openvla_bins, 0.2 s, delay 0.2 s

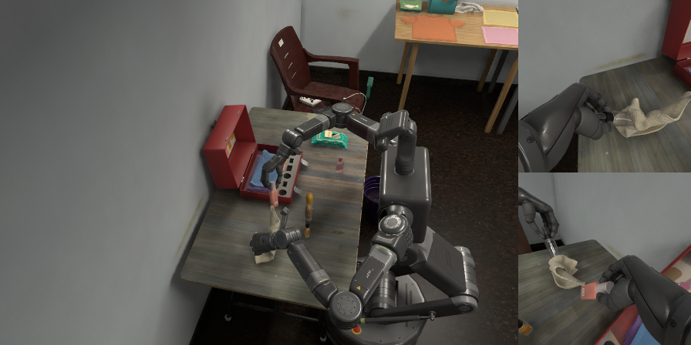R 61 59 1831, 6 93 35, -94 17 -29, 17, tips 13 31 124, 21 62 125, 4 64 125, -12 58 122, -28 60 109. L 19 277 1654, 10 35 93, 99 3 -12, 17, tips 14 -29 124, 21 -59 125, 4 -62 124, -13 -55 121, -28 -57 109. Base. Camera 2257, -4 -71 -71

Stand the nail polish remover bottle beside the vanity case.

129 123 128 112 134 131 5 128 128 128 128 128 128 128 128 128 128 128 128 128 128 128 127 126 125 144 130 127 7 128 128 128 128 128 128 128 128 128 128 128 128 128 128 128 128 128 128
